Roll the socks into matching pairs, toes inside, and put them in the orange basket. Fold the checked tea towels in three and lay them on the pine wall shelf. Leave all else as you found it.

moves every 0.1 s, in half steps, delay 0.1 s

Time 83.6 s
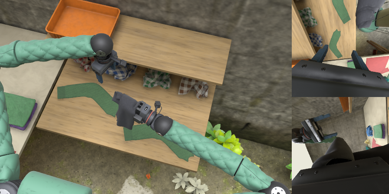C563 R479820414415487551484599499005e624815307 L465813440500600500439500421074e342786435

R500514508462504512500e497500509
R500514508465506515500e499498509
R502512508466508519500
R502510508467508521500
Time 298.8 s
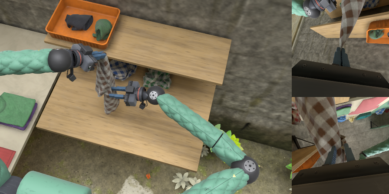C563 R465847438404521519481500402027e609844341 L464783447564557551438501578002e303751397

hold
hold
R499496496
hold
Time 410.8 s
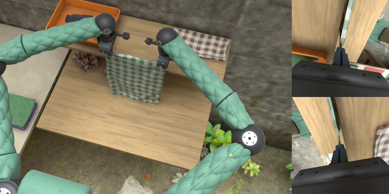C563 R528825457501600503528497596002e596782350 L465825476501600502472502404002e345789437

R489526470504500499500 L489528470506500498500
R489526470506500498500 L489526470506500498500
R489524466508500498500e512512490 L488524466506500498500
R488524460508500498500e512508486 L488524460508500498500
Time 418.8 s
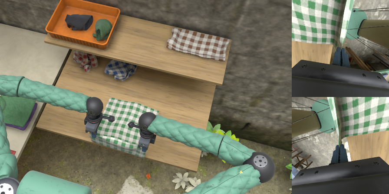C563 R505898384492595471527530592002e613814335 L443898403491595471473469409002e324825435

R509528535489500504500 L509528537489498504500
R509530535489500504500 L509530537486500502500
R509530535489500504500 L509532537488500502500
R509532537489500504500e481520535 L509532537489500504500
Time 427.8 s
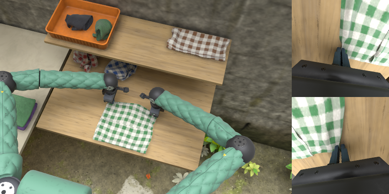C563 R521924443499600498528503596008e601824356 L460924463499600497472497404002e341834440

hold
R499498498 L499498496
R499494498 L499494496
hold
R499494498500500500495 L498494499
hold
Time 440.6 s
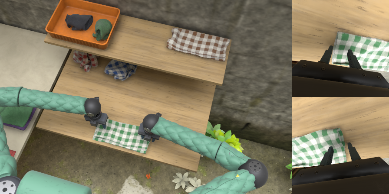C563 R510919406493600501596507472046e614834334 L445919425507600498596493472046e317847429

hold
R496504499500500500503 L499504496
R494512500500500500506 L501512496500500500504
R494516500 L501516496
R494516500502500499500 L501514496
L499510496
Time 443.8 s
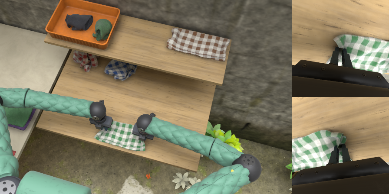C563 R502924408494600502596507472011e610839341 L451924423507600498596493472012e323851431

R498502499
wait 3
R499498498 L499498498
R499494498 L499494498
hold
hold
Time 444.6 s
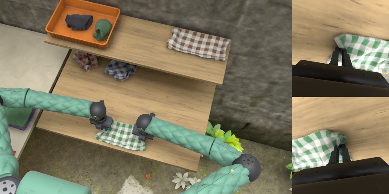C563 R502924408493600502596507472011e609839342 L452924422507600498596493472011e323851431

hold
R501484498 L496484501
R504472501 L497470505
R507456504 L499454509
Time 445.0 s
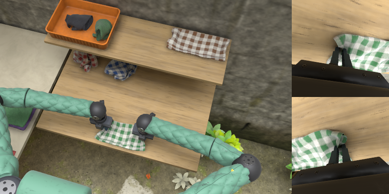C563 R503923408493600502596507472011e610838341 L451923423507600498596493472011e323851431

R510448505502500499500 L499448509
R511440509 L502442512
R510440512e502468501 L504440513
R508440514 L505438515e509468510
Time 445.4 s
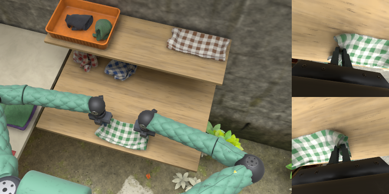C563 R505913409494600503596507472011e611834339 L451913425507600498596493472010e322846432

R507442517 L505442515
R506452513 L504452513
R503466510 L503466510
R501480504 L501482504
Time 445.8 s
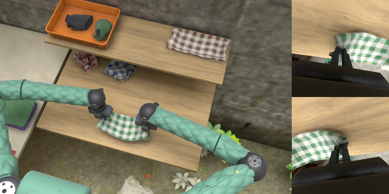C563 R506901413493600503596507472011e612827339 L453901429507600498596493472010e323840433

hold
L499498498
L499498498502500499500
hold
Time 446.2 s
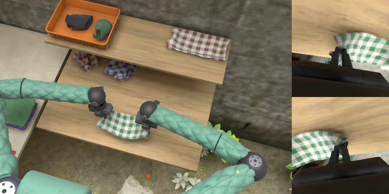C563 R507899413494600502596507472011e612826339 L453899429507600498596493472010e323839434

hold
hold
R501478504 L501478504
R505458509 L503456510501500502500
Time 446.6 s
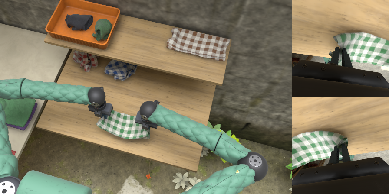C563 R507899413494600503596507472011e612826339 L453899429507600498596493472010e323839433

R509432516 L503432516
R512418519e497464505 L504416520501500502500e517456509
R515406521498500501500e495456506 L507406523501498502500
R513404523 L508404525501500504500
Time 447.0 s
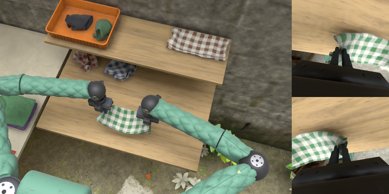C563 R509887417493600503596507472011e612821339 L454887433506600499596494472010e325833435

R513406523 L508406525
R512404526 L508406527501500504500
R511406524e491464511 L508406525e528454510
R511404524502500499500e489460512 L509404522503500503500e526452509
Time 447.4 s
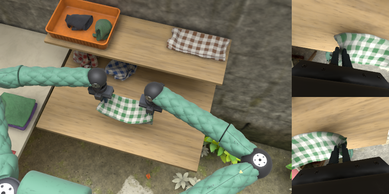C563 R511870421493600502596507472011e611812339 L456870438504600499596496472010e328823436

R511400522504500499500e489460512 L507398523505500503500e525450505
R508398520504500499500e488464514 L506400521503500503500e528452504
R509394522503500497500e484464517 L510394524506500505500
R510398524503500497500e482462518 L511398524506500505500
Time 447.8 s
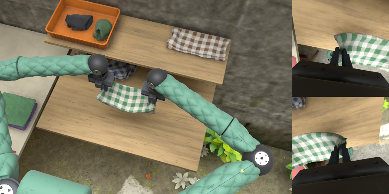C563 R514847427493600503596508472011e610803339 L458847444502600501596499472011e332811437

R511404528504500499500e482464518 L512402526505500503500
R511414530504500499500e483470520 L513416528505500503500e530430495
R513424536504500499500e480476523 L515426535506500505500e530426495
R517436541504500499500e479482527 L517434543506500505500
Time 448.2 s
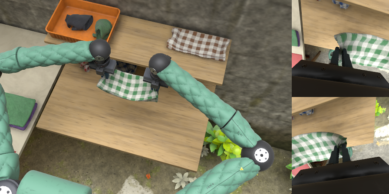C563 R517828433494600506596507472011e607795341 L461828450499600504596502472011e338798437

R523444556504500499500e476484532 L524446558506500505500e548454500
R528450571506500498500e472486538 L530450572507500504500e553444496
R532458584505500496500e468488545 L533456582507500504500e561456500
R536464589505500496500e463492551 L534462590507500504500e569478506
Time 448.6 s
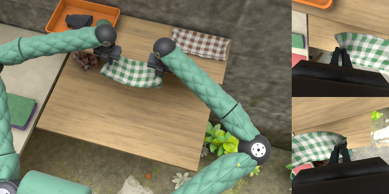C563 R522816445495600508596508473011e603790345 L466816462496600508596506472011e346785436

R532476591506500498500e462498553 L530478591507500504500e568494511
R527486590506500498500e460502554 L527490590509500503500e568502511
R526496590506502498500e457506559 L526496590e569508513
R521504590e454510560 L524504591506500500500e569514513
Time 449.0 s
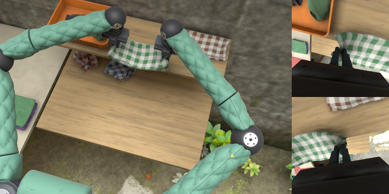C563 R529811465495599511596507473011e596788354 L473811481493599512596511473011e358780437

R520510594506500498500e449512566 L522512594504500501500e573518513
R520516594e445516567 L520518594505500503500e579522512
R521518590505500496500e443518566 L519520590507500502500e579524511
R519520588e439520567 L519522588e580528509
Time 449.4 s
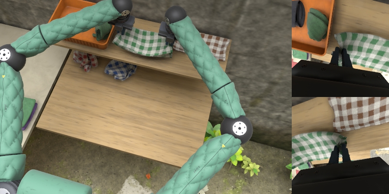C563 R534813484496599513596508473011e588788364 L478813501491599514595512473011e370781438

R514530581e437524567 L515530583504500501500e580532509
R511540576e436528565 L513540576e580538507
R507540558 L507542558
R502532541 L502534541
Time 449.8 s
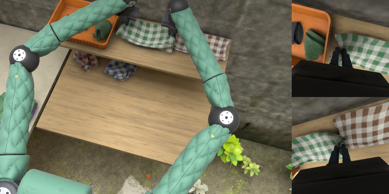C563 R538819500497599514596507473011e578791375 L482818517490598516595514473011e382785439

R500516519 L500520519
hold
R497494497502500499500
R497496497
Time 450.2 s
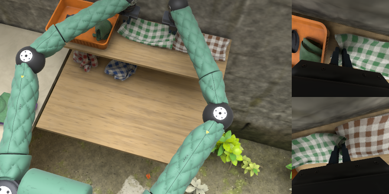C563 R539825508497599515596507473011e575793378 L483825525490598517595514473011e386788440

L498498499
hold
hold
hold
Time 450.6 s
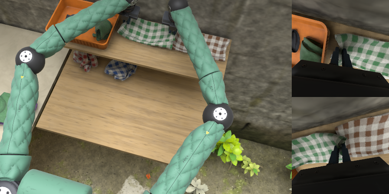C563 R539824508497599515596507473011e574793379 L483824525490598517595514473011e386788440

hold
hold
hold
hold
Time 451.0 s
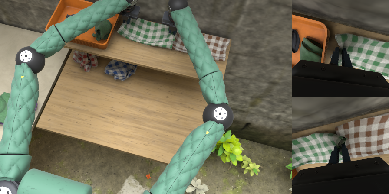C563 R539825508497599515596507473011e575793378 L483824525490598517595514473011e386788440

hold
L496500499
R498500499 L494502500501500502500
R498502499 L492506500501500504500
R498502499 L494506500502500506500
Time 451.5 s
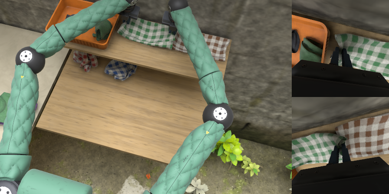C563 R539825508497599515596507473011e574794378 L483825525490598517595514473011e386788440

R498502499 L492508500502498506500
R498502499 L492506500504498505500
R496502499 L492506500504500505500
R496502499 L492506500502500506500
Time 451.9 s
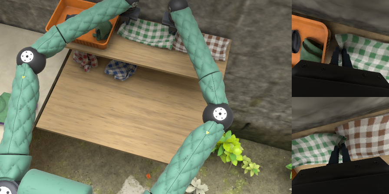C563 R539826508497599515596507473011e575794379 L482827525486597518595518474011e386789440

R498504499 L491508499
R498504501502502499500 L492508500501500504500
R498502501 L492508500502500506500
R498500499 L494506500
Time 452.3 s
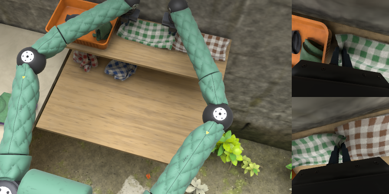C563 R539827509497599516596507472011e575795379 L480829526483597520594522474011e386789440

hold
R497498497
L495496497
hold
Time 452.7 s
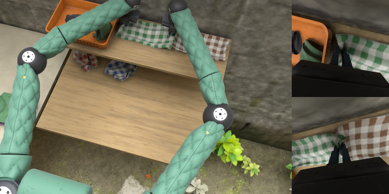C563 R539828509497599516596507472011e575795379 L480830526481596520594524474011e387789440

hold
hold
R498496499500500500539 L498498499500500500517
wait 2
L497496497
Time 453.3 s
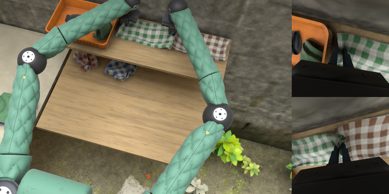C563 R539828509497599516596507472016e575795379 L480830527481596520594524474026e387790440

hold
hold
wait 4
R495496497
hold
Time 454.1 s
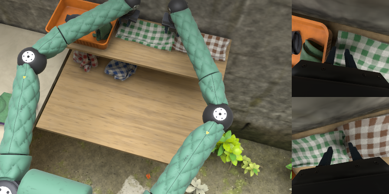C563 R539828509497599516596507472050e575795379 L480830526481596520594524474028e387790440

hold
hold
R498480492 L501478491
R498464488 L504460486
R500452485500498500500 L507448483e539484492
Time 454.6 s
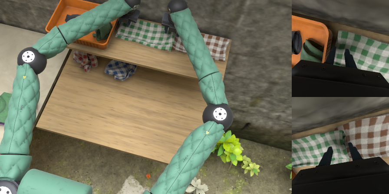C563 R539827509497599516596507472050e575795379 L480829526481596520594524474028e387789440

R500456485 L505452484501500502500
R499470490 L503468489
L501488496
hold
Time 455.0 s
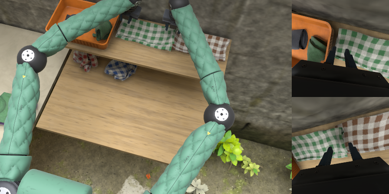C563 R539819506497599516596507473050e575792377 L482820523480596520593525474028e389784439

hold
hold
hold
L496492493
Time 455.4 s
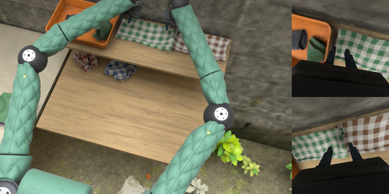C563 R540820507497599515596507473050e575792378 L482821524480596520593525474028e389784439

R496494495 L494494494
L494496495
hold
hold
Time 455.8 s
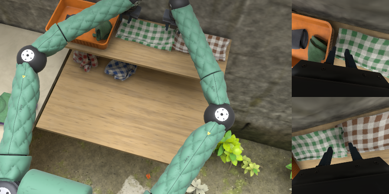C563 R540819506497599516596507473050e575792377 L482820523480596520593525475028e388784439

hold
R505506509497502497479
R510518520496502493460e453508537
R512526526497500490460
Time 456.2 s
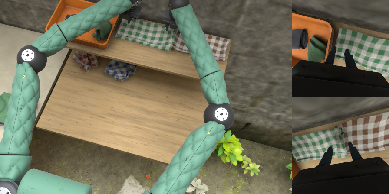C563 R540820507498599515596506472050e574792378 L482820523480596520593525475028e388784439

R511522524497500490480
R508512512498502494500
R501502504
hold
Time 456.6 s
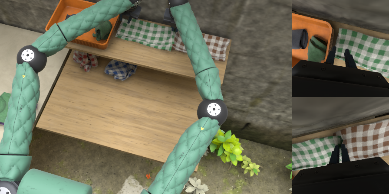C563 R543825512503599512596501472008e569792382 L481820523480596520593525474028e389784438

hold
R497496497
hold
L498498499
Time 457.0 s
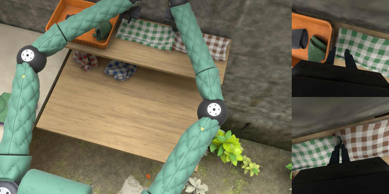C563 R543825512504599513596500471008e569792382 L482820523480596520593525474028e388784438

hold
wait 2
R497496497
hold
R498500499
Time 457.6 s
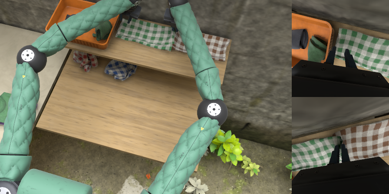C563 R543825512504599513596500471008e569792382 L482820523480596520593525474028e389784438

hold
hold
hold
hold
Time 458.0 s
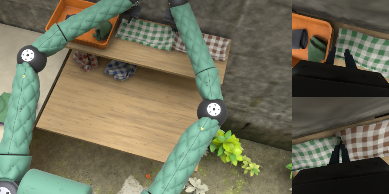C563 R543825513504599513596500471008e569792382 L482820523480596520593525474028e389784438

R497500497
R498504499
R498508499
R498508499
R499508496
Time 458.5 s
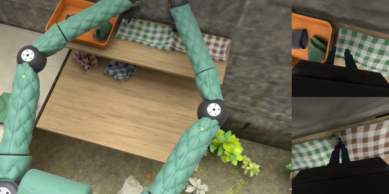C563 R543827513504599513596500471008e569793382 L482820523480596520593525474028e389784438

R499508496
R499508496
R497508497501498498500
R498508499
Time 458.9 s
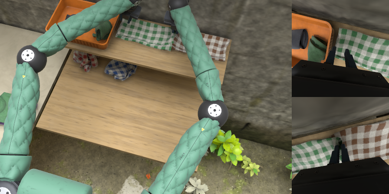C563 R543829513504599513596500471008e570794382 L482820523480596520593525474028e389784438

R498510499
R498510499
R497508497
R497508497
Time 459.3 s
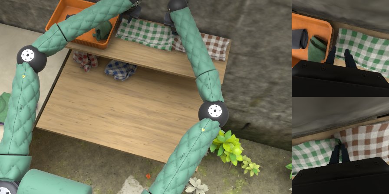C563 R544832513504599513596499472008e571796382 L482820523480596520593525474028e389784438

R498508499
R498508499
R498506499
hold
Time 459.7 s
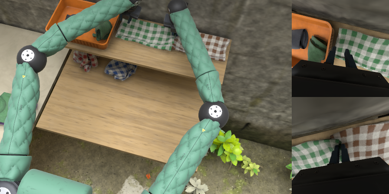C563 R544834513504599513596499472008e571797382 L482820523480596520593525474028e389784438

R497496497
hold
hold
R493470492e476496516
R490442482501500502500e479482513
